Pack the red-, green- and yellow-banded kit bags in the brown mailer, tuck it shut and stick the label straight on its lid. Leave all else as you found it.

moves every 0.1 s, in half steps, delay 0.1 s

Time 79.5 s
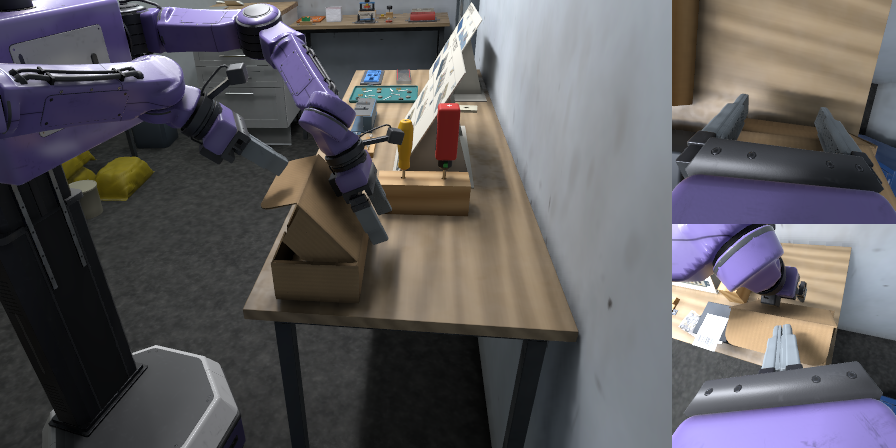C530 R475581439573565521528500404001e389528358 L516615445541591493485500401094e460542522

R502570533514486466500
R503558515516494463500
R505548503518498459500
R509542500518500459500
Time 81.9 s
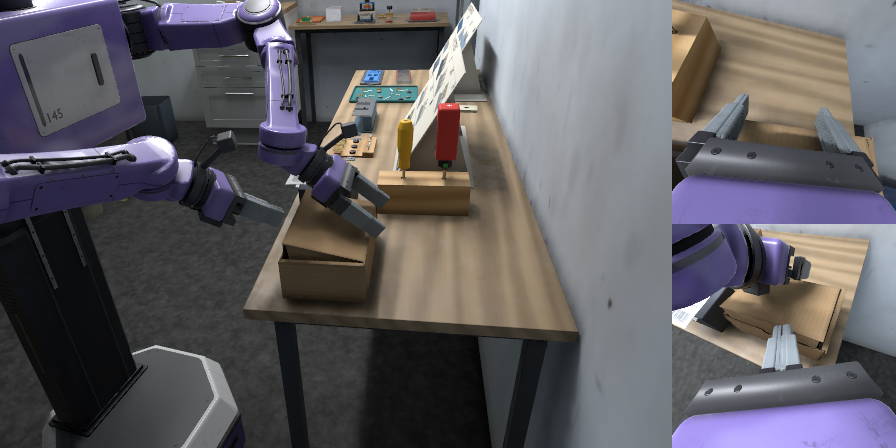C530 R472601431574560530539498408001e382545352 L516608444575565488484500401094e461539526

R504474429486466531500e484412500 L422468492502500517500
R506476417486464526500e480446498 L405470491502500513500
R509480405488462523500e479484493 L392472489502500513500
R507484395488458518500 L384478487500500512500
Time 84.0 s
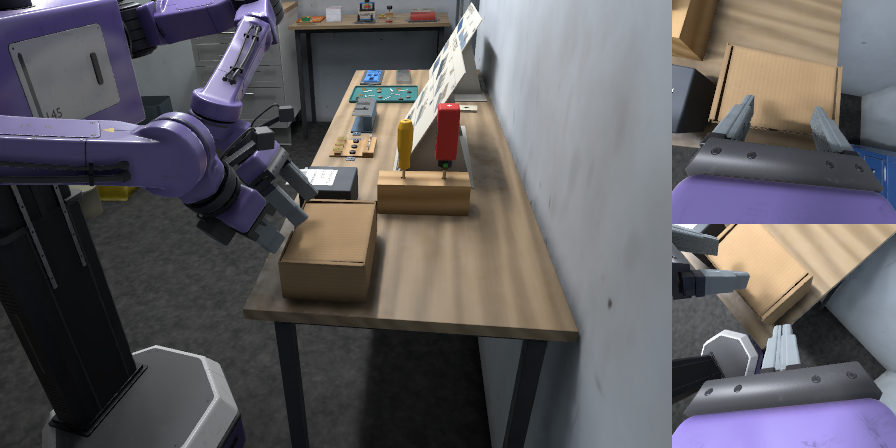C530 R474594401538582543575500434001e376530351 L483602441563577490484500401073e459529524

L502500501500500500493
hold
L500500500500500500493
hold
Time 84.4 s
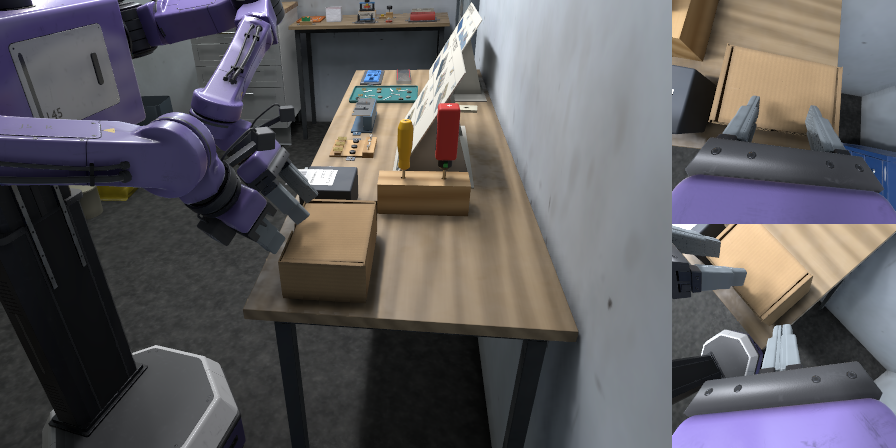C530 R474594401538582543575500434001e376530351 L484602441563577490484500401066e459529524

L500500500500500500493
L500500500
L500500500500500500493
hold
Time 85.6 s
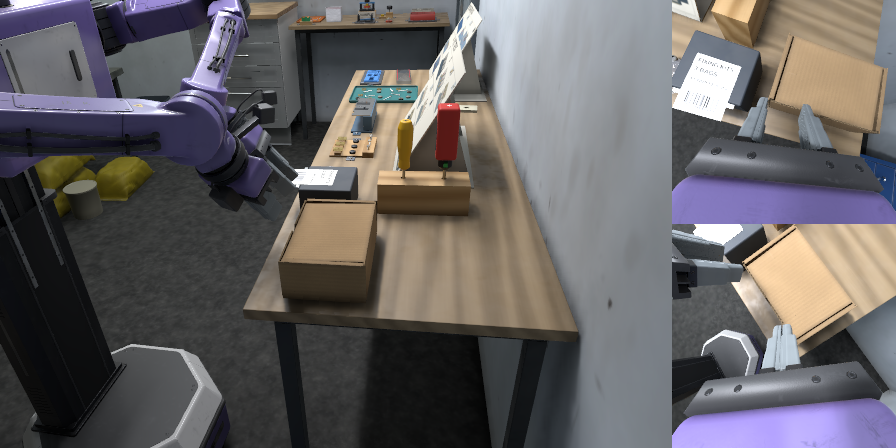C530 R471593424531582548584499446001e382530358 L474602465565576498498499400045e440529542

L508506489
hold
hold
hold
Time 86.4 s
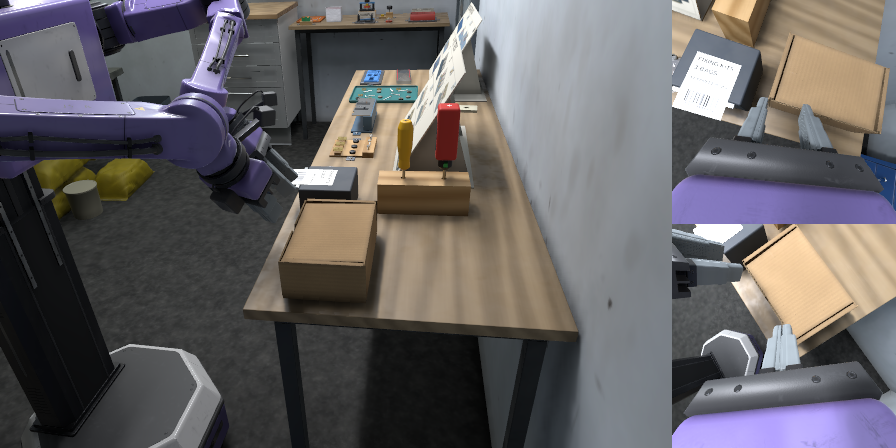C530 R472594422531582548584500446001e381530359 L475602464564577499498500400045e439529542

hold
hold
L489502524475486491500
L480506546450474484500
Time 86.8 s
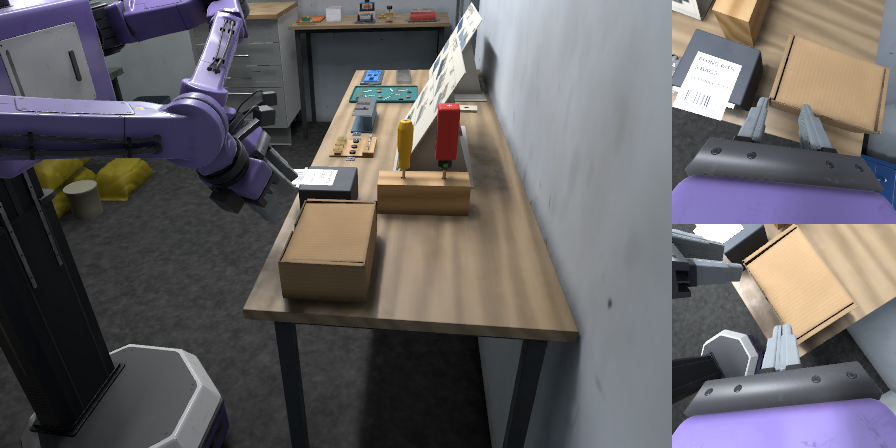C530 R471594423531582548584500446001e381530359 L475602464564577499499500400045e439529542

L470508563429462480500
L469504565425460479500
L470504563424458481500
L473504558425458479500
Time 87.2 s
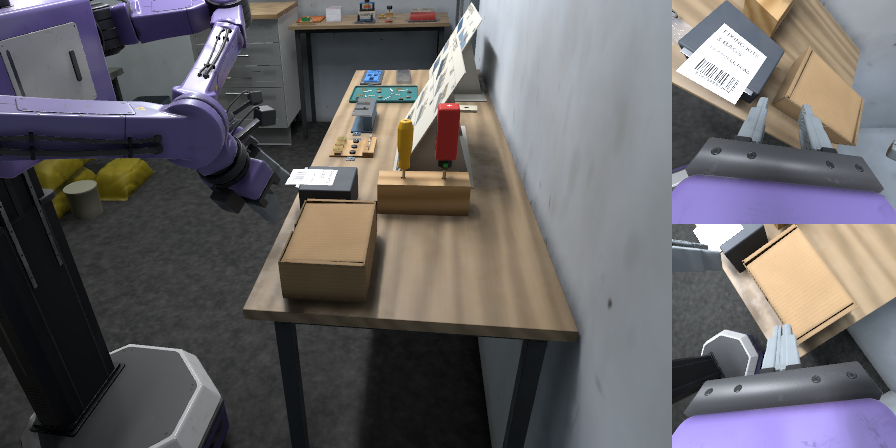C530 R471594423531582548584500446001e381530359 L470603474574565485517460410045e438534557

L473504558425458479500
L472502560425458479500
L471502566424458481500
L469504570425460479500
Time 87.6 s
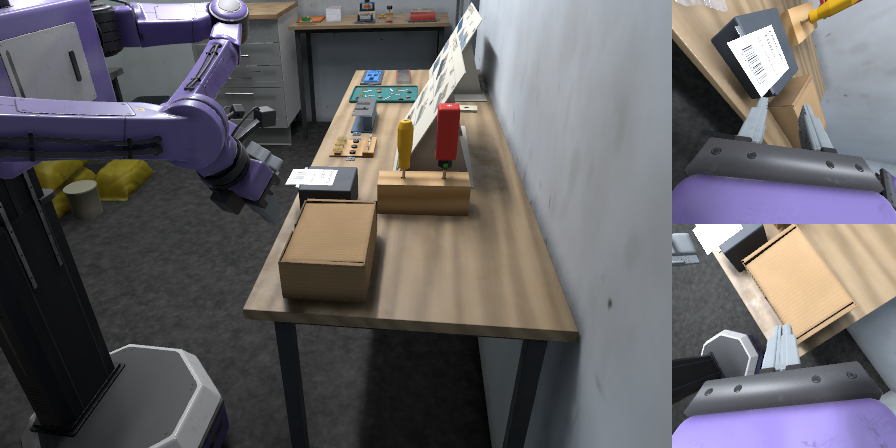C530 R471594422531582548584500446001e381530359 L465603485586547479529423443045e434543570

L464504574424460477500
L464504574428464477500
L473504554450474484500
hold
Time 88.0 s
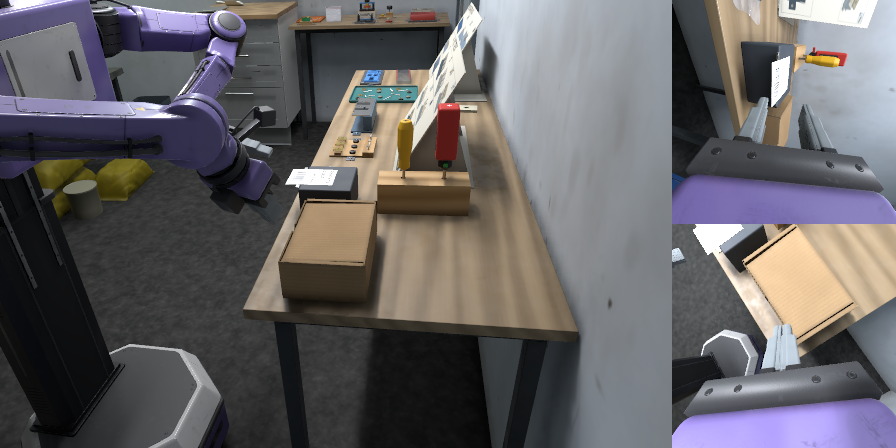C530 R471594423531582548584500446001e381530359 L459604497595527483526404489045e429552578

L498502508493496496500
hold
hold
L523516496
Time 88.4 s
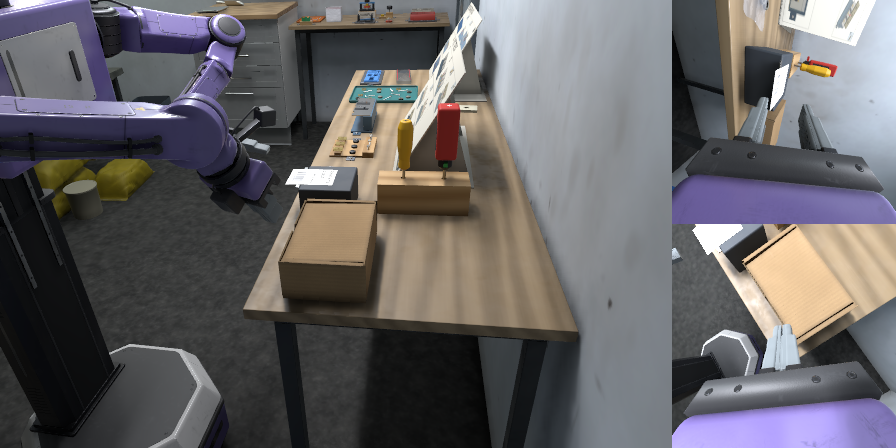C530 R471594422531582548584500446001e381530359 L459604499596524485524403497045e428554580

L544530494502502501500
L559536491
L558528490e493518505
L551520489500502500500e484532512
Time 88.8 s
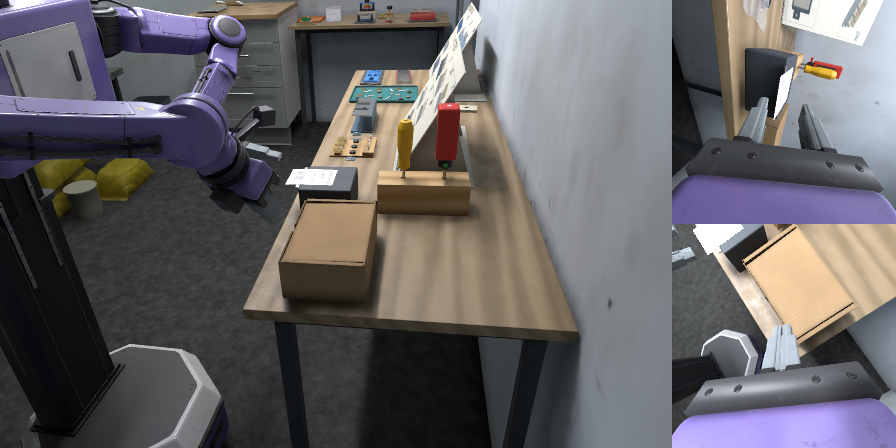C530 R471594423531582548584500446001e381530359 L466609498596524484524403496045e429554579

L544514494e480534516
L530508498e487520511
Le493510505
hold
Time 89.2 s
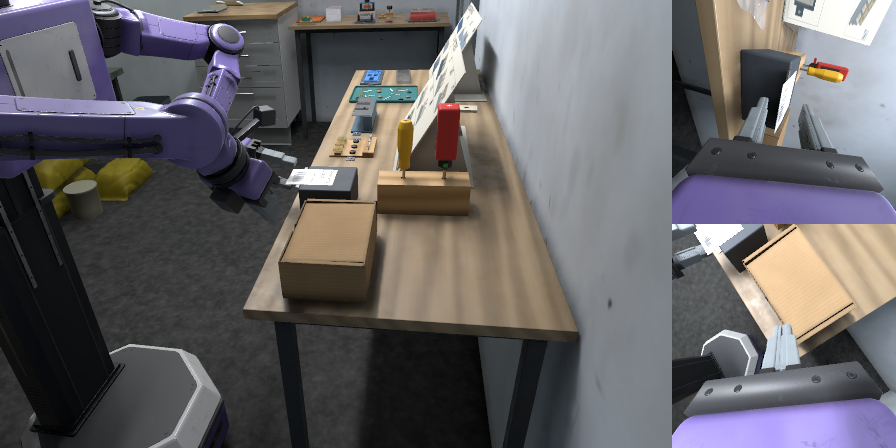C530 R471594423531582548584500446001e381530359 L473611497596524484524403496045e426559580

L500500500500500500493
L498500499
hold
L498500499500500500493
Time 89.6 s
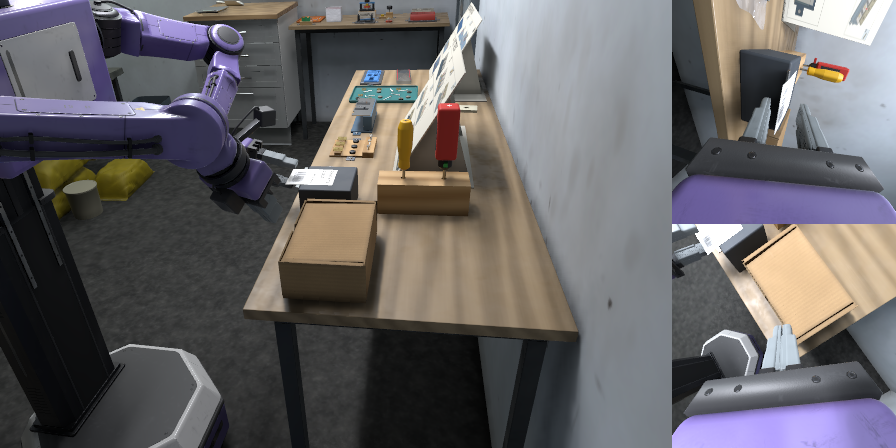C530 R471594423531582548584500446001e381530359 L473611497596524484524403496038e426560581

L500500500
L500500500500500500493
hold
L500500500500500500493
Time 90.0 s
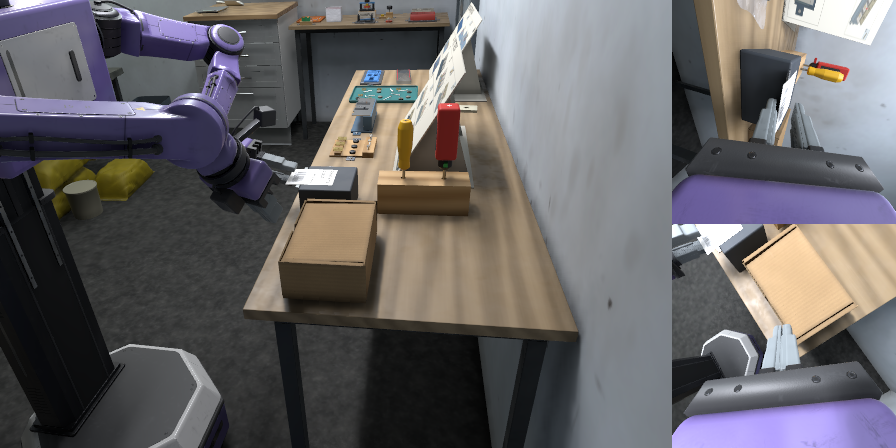C530 R471594423531582548584500446001e381530359 L473611497596524484524403496024e426560580

hold
L500500500500500500494
hold
L500500500500500500497
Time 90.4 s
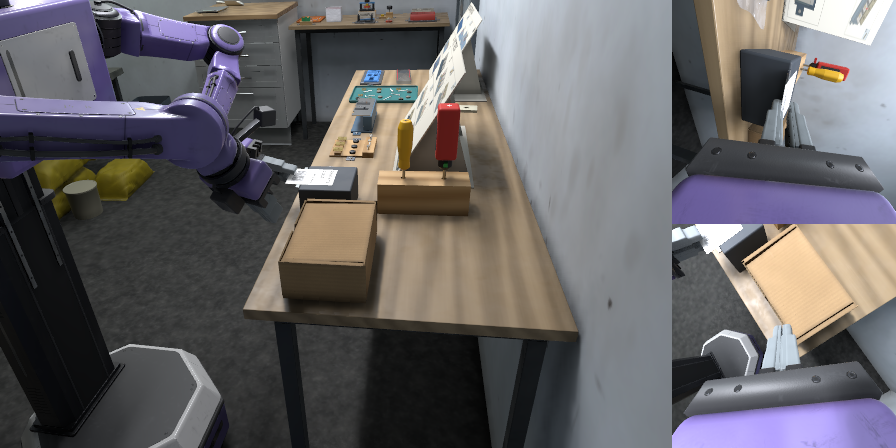C530 R471594423531582548584500446001e381530359 L473611497596524484524403496011e426560580

hold
L500498500500500500497
hold
hold
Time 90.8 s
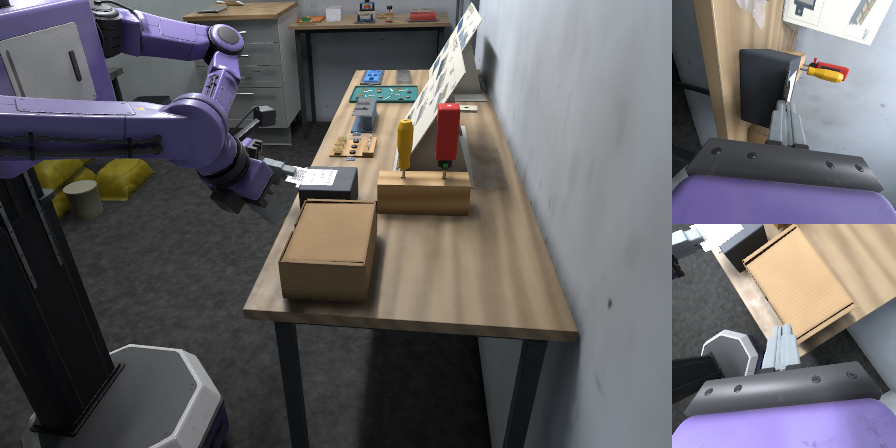C530 R471594423531582548584500446001e381530359 L473611497596524484523403496000e426560580

hold
hold
hold
hold
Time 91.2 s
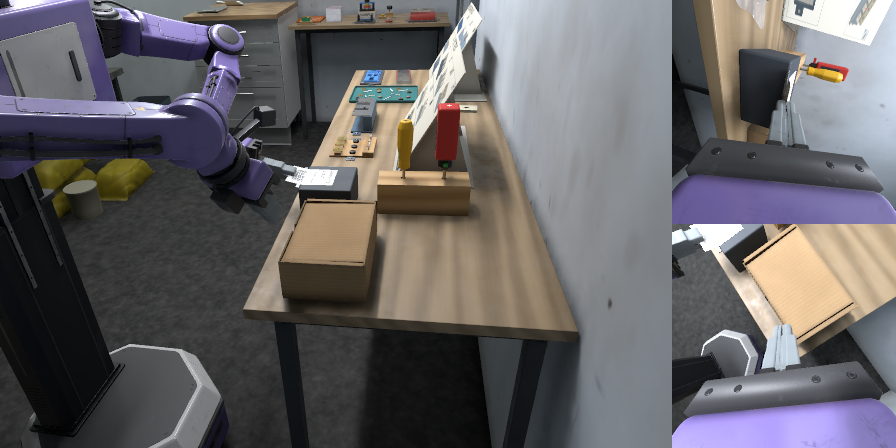C530 R471594423531582548584500446001e381530359 L473611497596524484523403496000e426560580

L498502499
hold
hold
R534502496498494504500 L491474500
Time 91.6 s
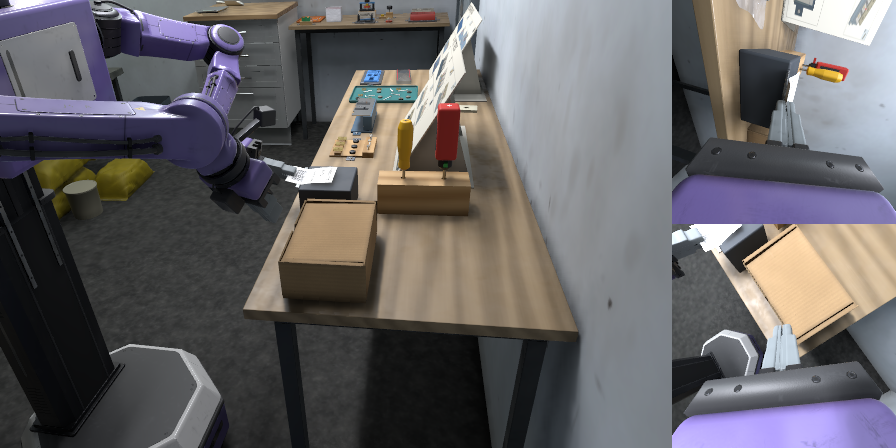C530 R471594423531582548584500446001e381530359 L473611497596524484523403496000e426560580

R571506491496490507500 L487448500
R601508486494488506500 L484422500
R607508488495490504500 L488420498
R608506486496494500500 L496420470504496500500
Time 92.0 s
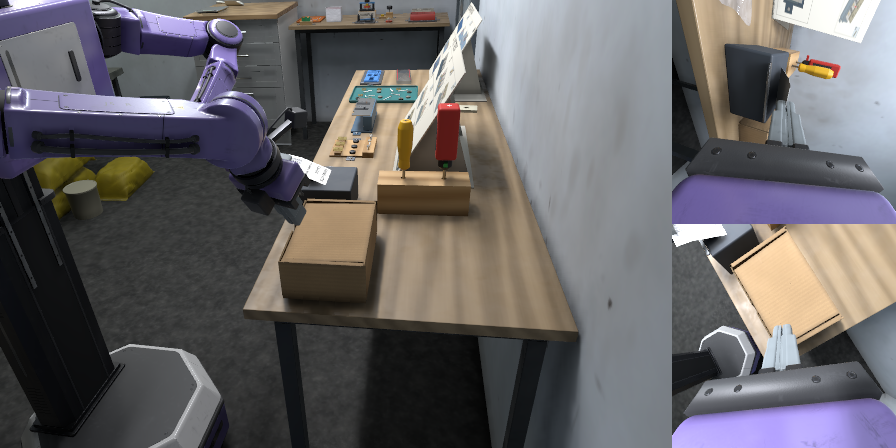C530 R483595421526584548587502450001e390531365 L471602497596524484524403496000e426557582

R602504487496498498500 L506424435509492500500
R572504489 L521444398511492501500
R538504493 L533468377508494502500
L539490366504496502500
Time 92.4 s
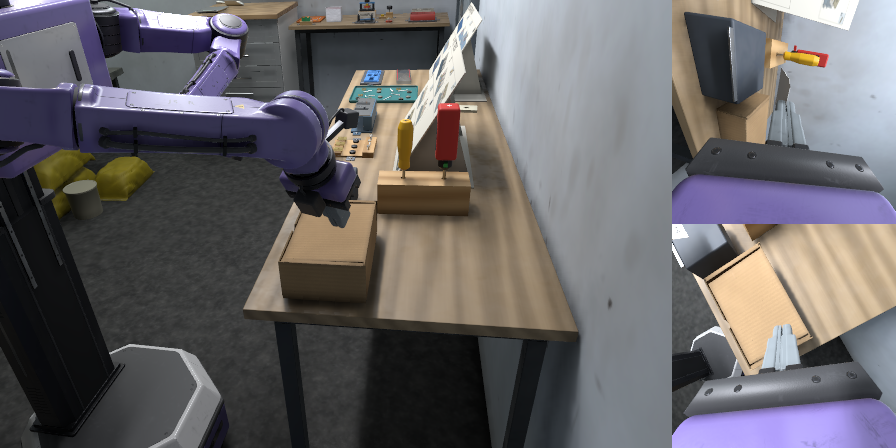C530 R499596419524585547588501452001e403534378 L473591485596525488525403492000e431552574

R501498498499500497500 L540502364501498503500
L540514364496500503500
L541522365495504504500
L541530365493506505500
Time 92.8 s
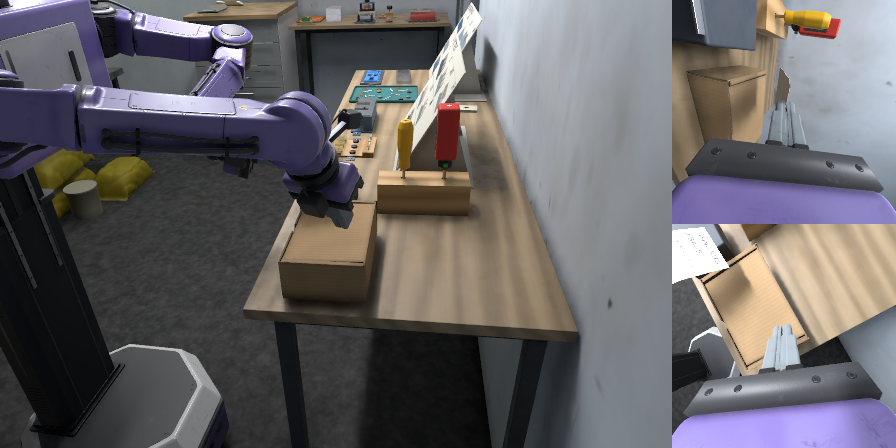C530 R499596419525585547588500452001e404535378 L479590465596527490526404492000e438555551

L538530372492506507500
L524524410
L511514454
hold
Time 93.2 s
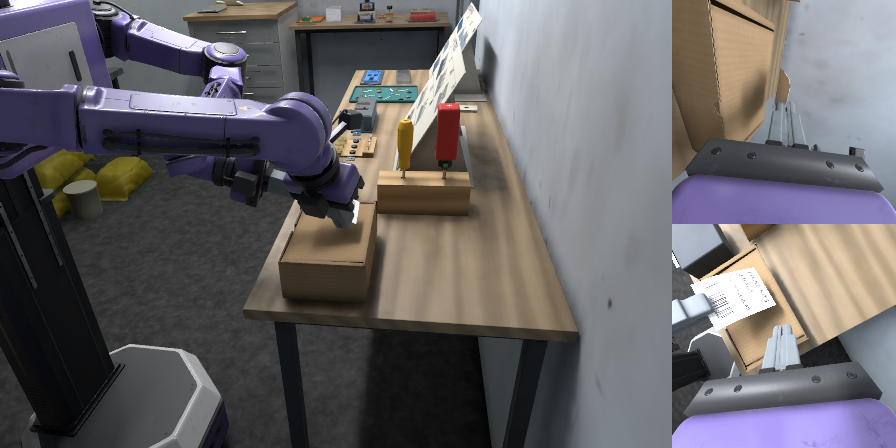C530 R499596419525585547588500452001e404535378 L486595442595530487529404495000e436561532

L502502501498502499500
L501500503
hold
hold
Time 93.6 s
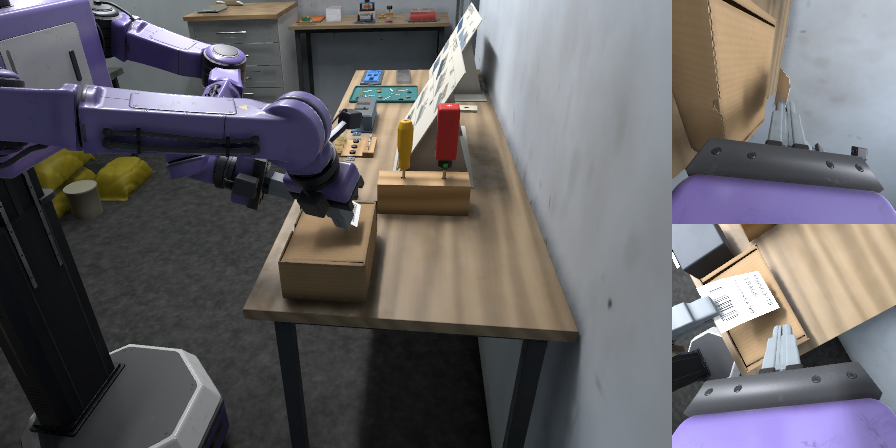C530 R499596419525585547588500452001e404535378 L486596442595529486529404496000e436562531

hold
R496506520500496500500 L500526500499502497500
R494512540500494500500 L499552502498504495500
R492518557500490500500 L496568500501504507500
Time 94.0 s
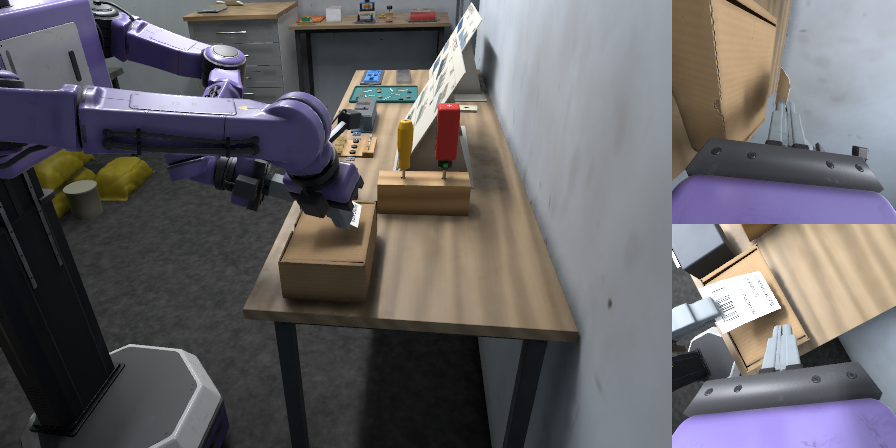C530 R499596420525585547588500453001e404535378 L486598442595528486528404496000e436562531

R493520560500490500500 L493560501504502523500
R490520561500490500500 L493546501505500537500
R489520558500490500500 L495534502508500541500
R489528558500490500500 L497520501504500530500
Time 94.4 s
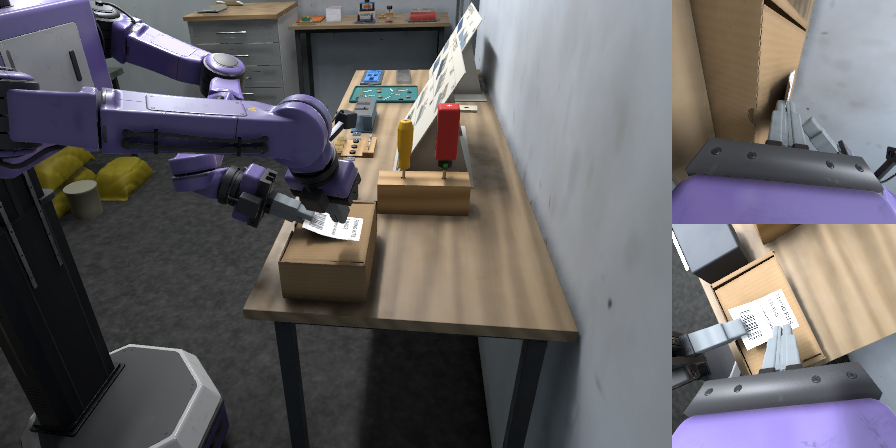C530 R498600431522585548591500458001e406536381 L485608442590541485540409494000e434567532

R493536555500490500500
R493544551500492500500
R493544542500492500500
R495540527
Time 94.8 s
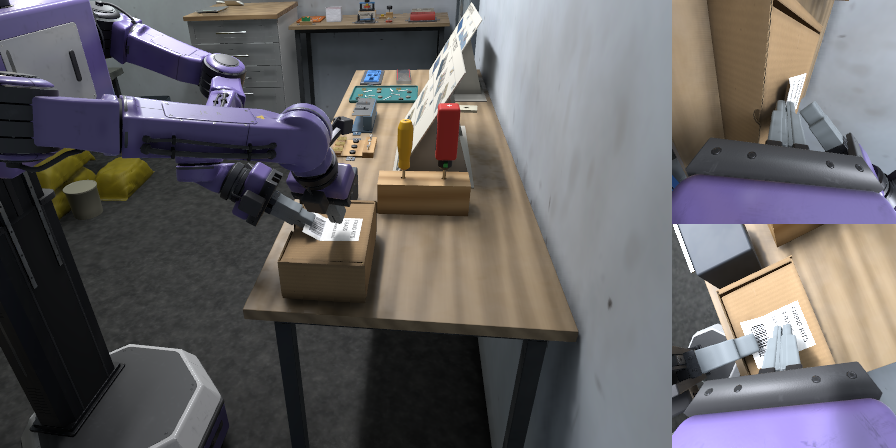C530 R496606440519585549593500463001e408539385 L485610442586550486549413492000e434567532

R497534514
R500522504
hold
hold
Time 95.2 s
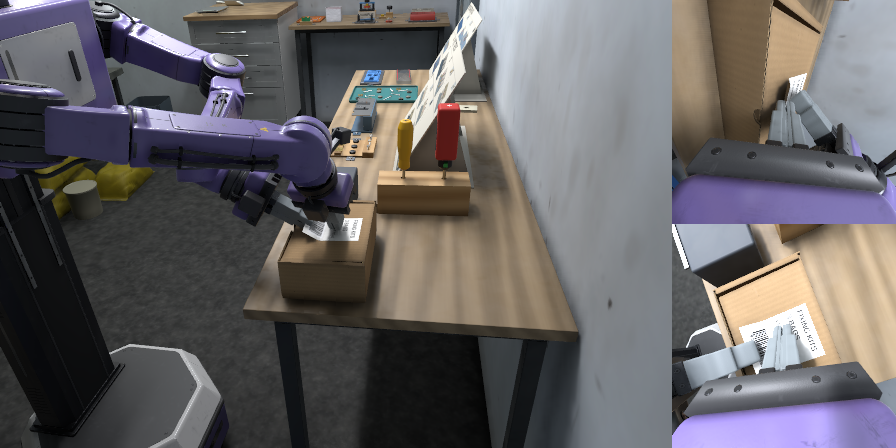C530 R496611442519585550594500465000e409542387 L485610442586550486549413492000e434567532

hold
R500510500
hold
L500500500500500500513
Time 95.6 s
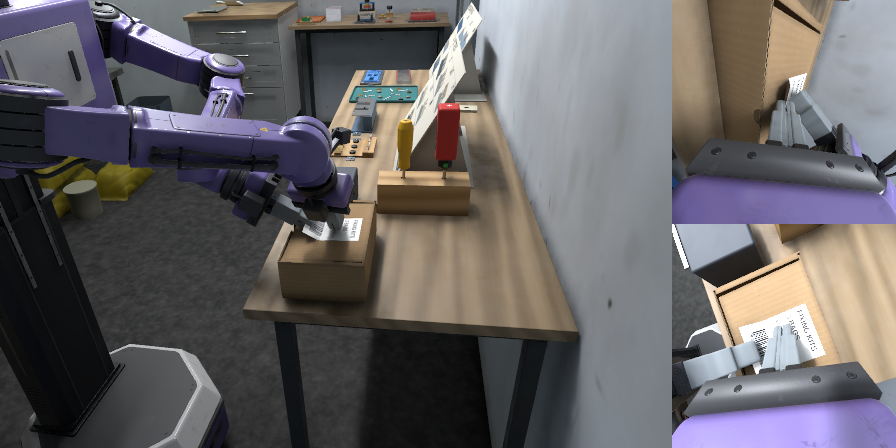C530 R496611442519585550594500465000e409542387 L485610442586550486549413492000e434567532

L503494499
R502508501 L503492499502500501505
R502506501 L504492500
hold
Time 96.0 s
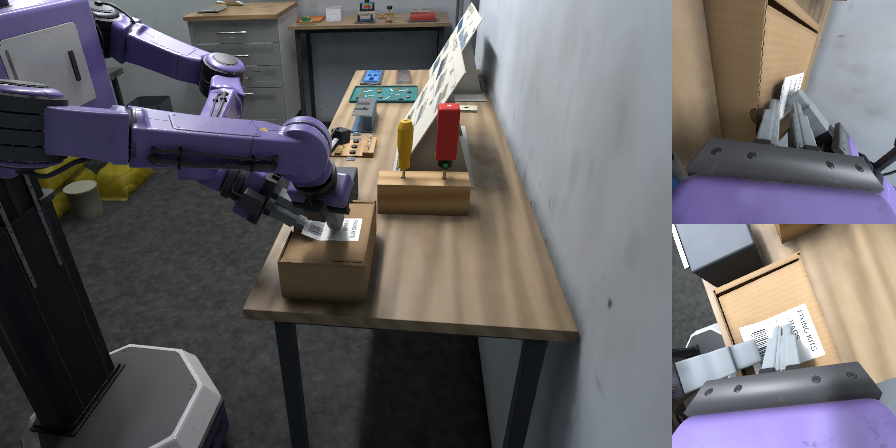C530 R496611442519585550594500465000e409542387 L485609442586550486549413492018e434567532

L495494502
L479486505
L465480506
L461476508500500500540
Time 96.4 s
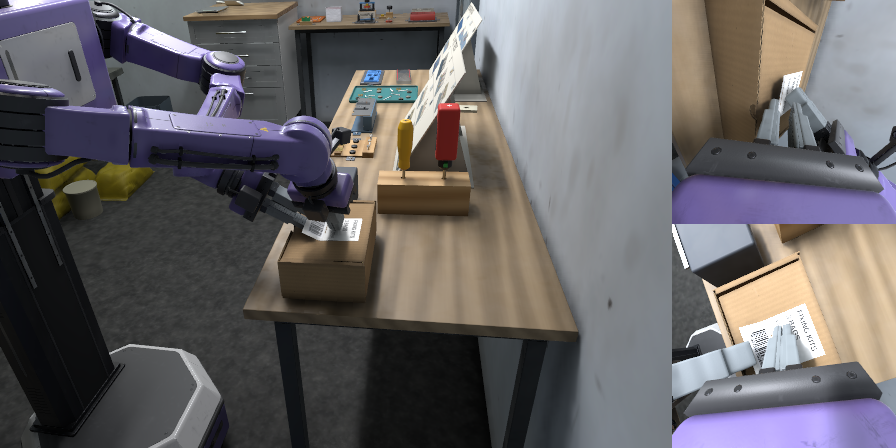C530 R496611442519585550594500465000e409542387 L483607442586550486549413492018e435566532

R513496498500508500500 L475474525501500507540
R530484496500518500500 L495470552502500517525
R544488494500524500500 L514466574504500525500
R546504495500526500500 L519464586505500528500
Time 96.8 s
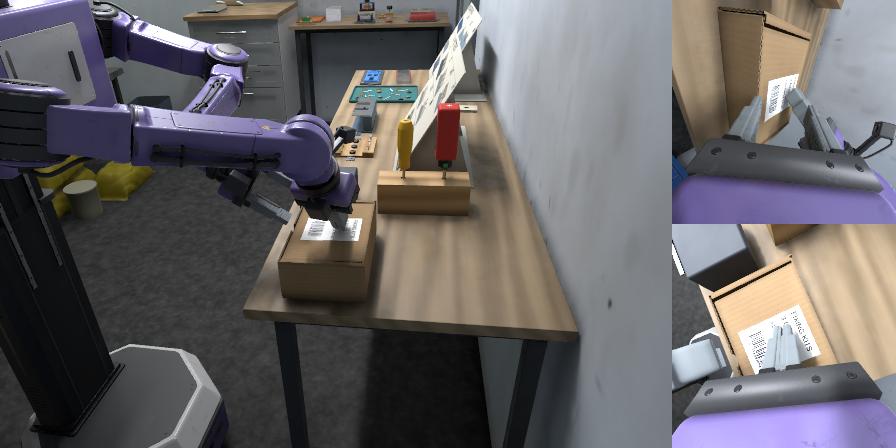C530 R497610442520585549592500461001e410542388 L479603446584553486552415491060e436563537

R532516495500518500500 L518462587505500528500
L518462585505500528500
R506506497 L513472564504500523500
L510484535
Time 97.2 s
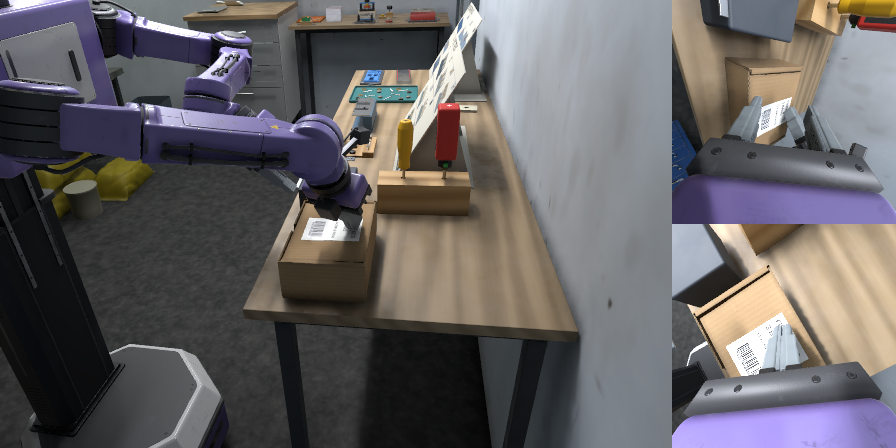C530 R503610441526585547587500451000e412543392 L482596462573568488567426489060e437558551

R491498500498494499500
R474486502498486499500
R453482506500474500500
R438482509500466500500
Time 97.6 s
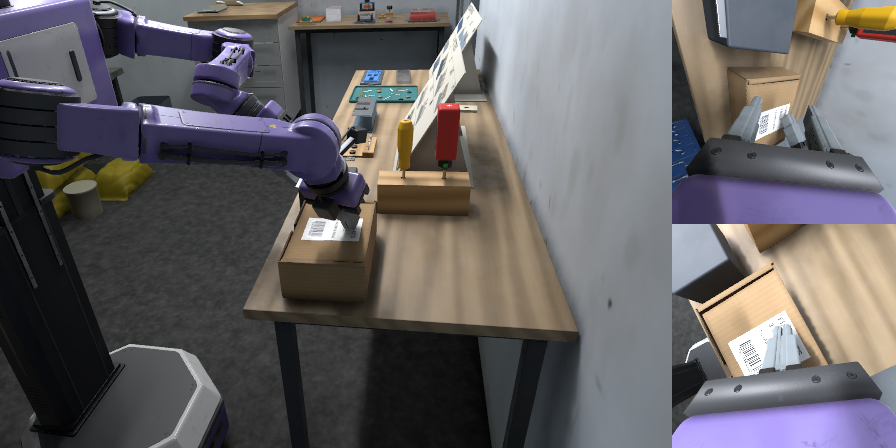C530 R501609441524585547589500455001e411542390 L483595465570571488570429488060e437557555

R430492512500460500500
R427498513500458500500
R440512510500464500500
R455524507501474503500
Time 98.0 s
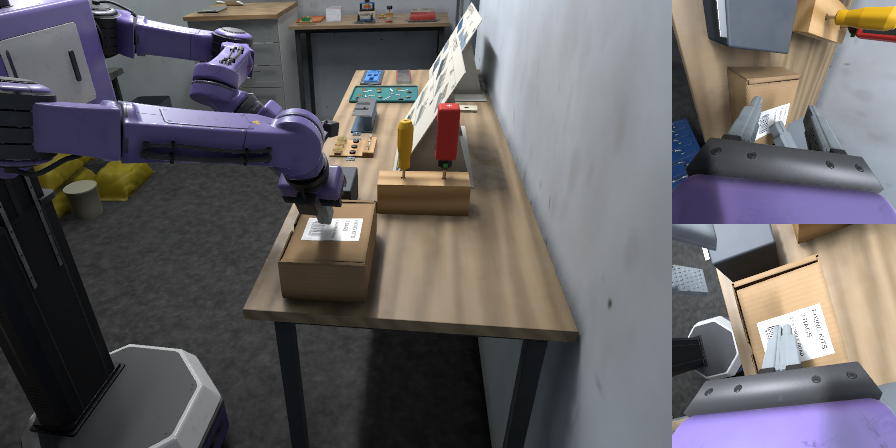C530 R491608443515585551596499473001e408540384 L483594465570570488569429488060e437557555

R473528504501486503500
hold
R495508502500498500500
hold
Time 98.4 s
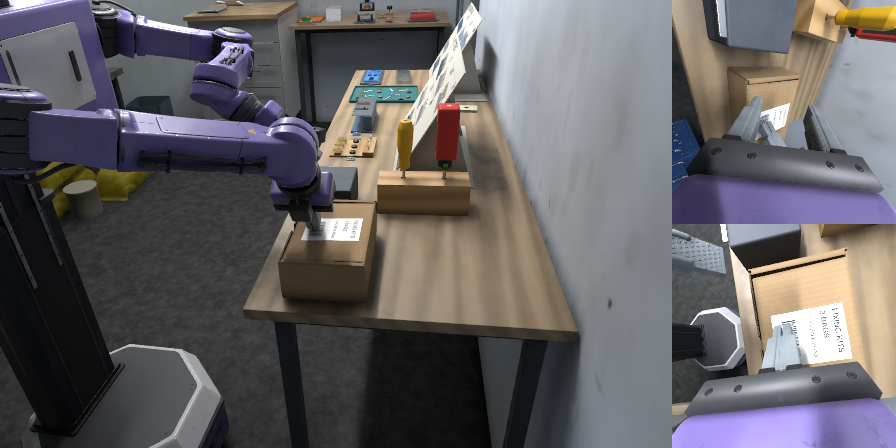C530 R485611444508585553599500485001e407541382 L483594465570570488569429488060e437557555

hold
R497506501499500502497
hold
hold
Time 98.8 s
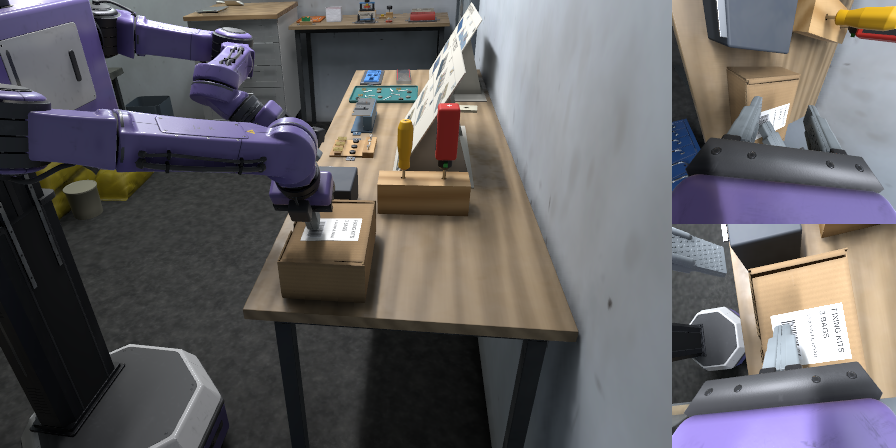C530 R485611444509585553599499485000e407541382 L483594465570570488569429488060e437557555

L500500500
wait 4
L502500501
hold
hold
hold
R496476498499500502540 L502486508500500500534
R496446491499500502540e491462491 L502472517
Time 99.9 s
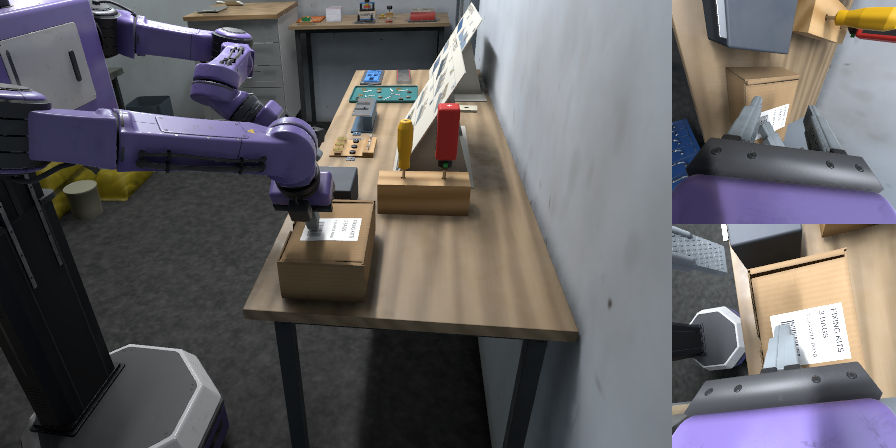C530 R485611444508585552599499485000e407541382 L483594465570570488569429488060e437557555

R490420472500500500540 L504458523
R483414452500500500534 L500456525
R477416437 L503454524
R476418428 L503460520
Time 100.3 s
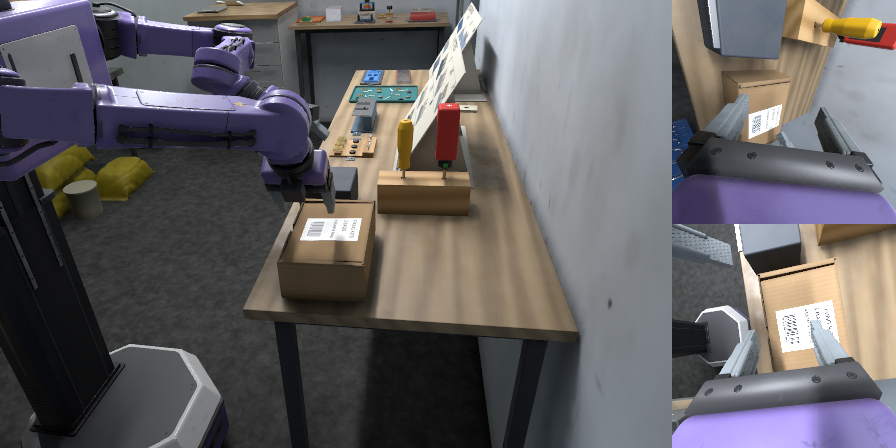C530 R483598439508585552599499485070e404535379 L484588469570570488569429488094e437554558

R476422428 L504472514
R476426432
R482448454
L499500502
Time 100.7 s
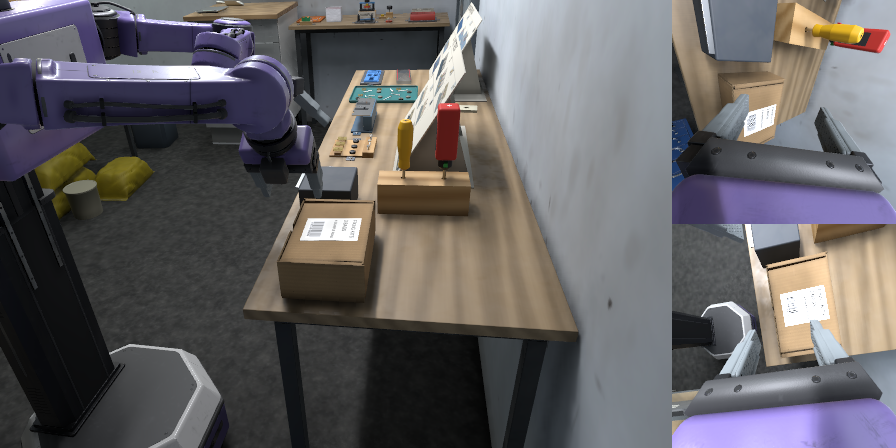C530 R479585427508585552599499485070e396528371 L484583471570570488569429488094e437552561

R498494495
hold
hold
hold
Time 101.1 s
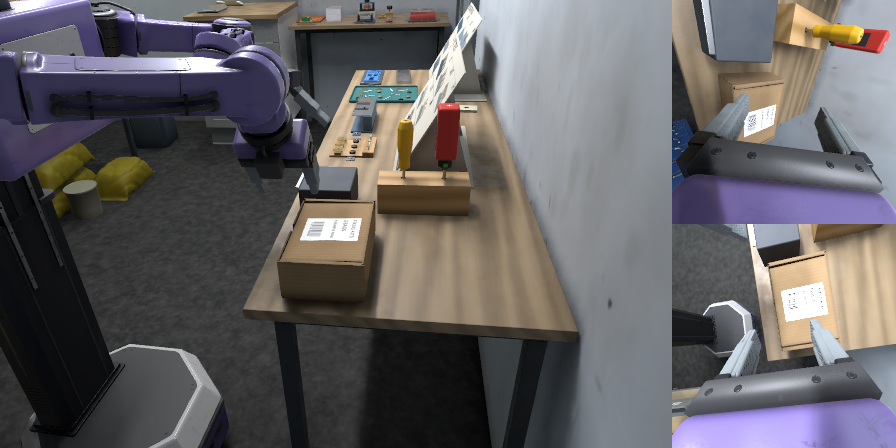C530 R478583425508585552599500485070e395527370 L484583471570570488569429488094e437552561

hold
hold
R500500500
hold
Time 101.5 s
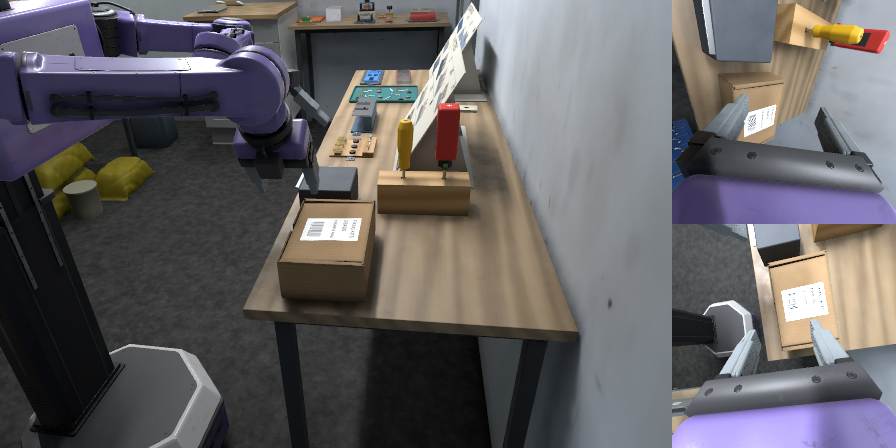C530 R478583425508585552599500485070e395527370 L484583471570570488569429488094e437552561

hold
hold
hold
hold
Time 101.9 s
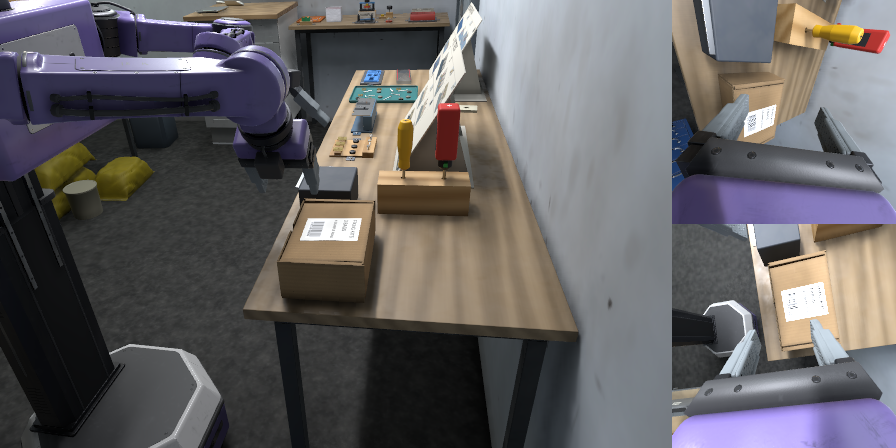C530 R478583425508585552599500485070e395527370 L484583471570570488569429488094e437552561

hold
hold
hold
hold
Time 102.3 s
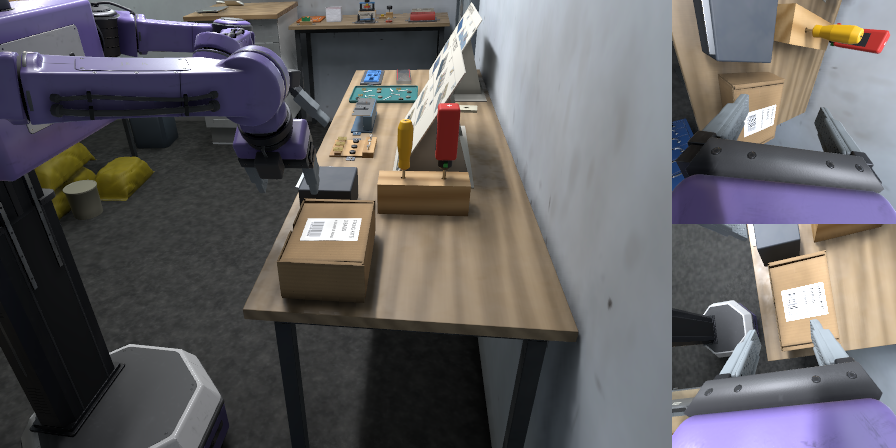C530 R478583425508585552599500485070e395527370 L484583471570570488569429488094e437552561

done
